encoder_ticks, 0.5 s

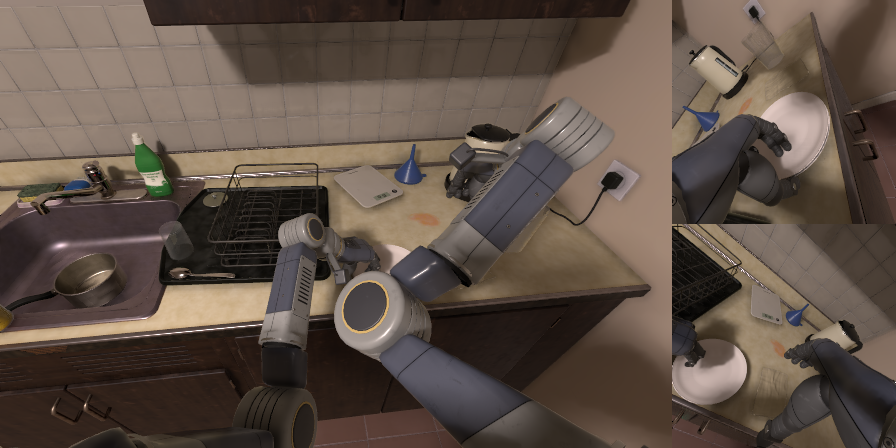R joints -34 77 56 91 -44 -99 -45, 578 -200 1190, 0 0 -100, 99 14 0, 96, tips 15 -12 123, 21 106 124, 4 106 125, -13 107 122, -28 104 102. L joints -33 41 34 69 12 -79 -56, 578 -15 966, 5 -8 -100, -54 84 -9, 35, tips 15 -22 124, 24 -72 125, 6 -72 125, -10 -40 67, -22 -39 60. Torso joints 690. Camera 118 7 1558, 74 6 -67, 8 -100 0
1659,2921,2689,3079,1548,927,1540,96,15,-12,123,21,106,124,4,106,125,-13,107,122,-28,104,102,1669,2517,2440,2833,2189,1145,1413,35,15,-22,124,24,-72,125,6,-72,125,-10,-40,67,-22,-39,60,690

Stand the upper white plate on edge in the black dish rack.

1659,2921,2689,3079,1548,927,1540,96,15,-12,123,21,106,124,4,106,125,-13,107,122,-28,104,102,1672,2521,2430,2791,2172,1171,1416,36,15,-22,124,24,-72,125,6,-72,125,-10,-40,66,-21,-39,60,690
